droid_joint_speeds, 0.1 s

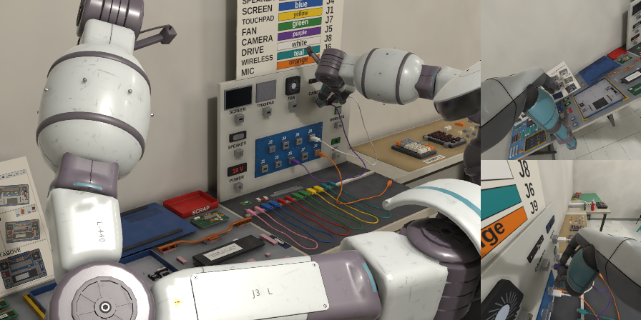R joints 127 43 -96 62 45 -80 130, 1020 -537 248, 57 -6 -82, -8 -100 2, 0, tips 24 43 133, 27 71 136, 9 56 78. L joints 130 78 -56 110 86 -97 30, 609 461 482, 0 0 -100, -100 0 0, 119, tips 21 14 152, 30 -130 154, 6 -130 154. Torso joints 381. Base. Camera -397 959 887, 72 -58 -38, -63 -78 1

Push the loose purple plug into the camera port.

[0.01, -0.11, -0.03, -0.09, -0.09, -0.15, 0.14, 1.00, 0.000, 0.000, 0.000, 0.000, 0.000, 0.000, 0.000, 0.000, 0.000, 0.00, 0.00, 0.00, 0.00, 0.00, 0.00, 0.00, 0.00, 0.000, 0.000, 0.000, 0.000, 0.000, 0.000, 0.000, 0.000, 0.000, 0.000, 0.000, 0.000, 0.00]
